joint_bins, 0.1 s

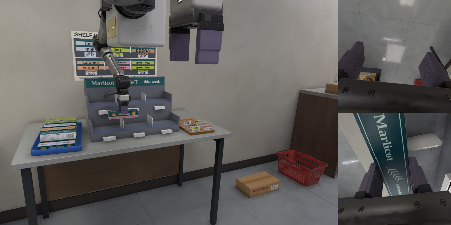R joints 14 74 -118 124 -17 -52 -73, -24 -365 176, 0 0 -100, 3 -100 0, 45. L joints 91 33 91 124 90 88 23, 48 622 525, 0 0 -100, 0 -100 0, 94. Torso joints 626. Base. Camera 245 996 529, -37 -89 -25, -92 38 3

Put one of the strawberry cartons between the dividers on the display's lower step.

118 127 127 123 114 127 138 107 128 128 128 128 128 128 128 255 128 128 128 128
